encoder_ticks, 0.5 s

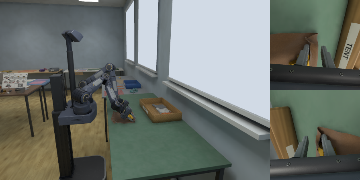R joints -52 90 -62 121 -16 -50 -25, 524 -166 31, 75 1 -66, -66 0 -75, 31. L joints -23 62 -7 113 39 -39 -116, 527 61 27, 68 1 -73, 73 1 68, 28. Torso joints 597. Base. Camera 260 -1587 688, 19 95 -25, 98 -19 0
1460,3072,1338,3429,1865,1477,1758,31,1782,2751,1968,3334,2495,1604,727,28,597,0,0,2048

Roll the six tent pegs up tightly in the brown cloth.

1460,3071,1338,3429,1865,1477,1758,31,1783,2752,1963,3321,2498,1616,721,28,597,0,0,2048
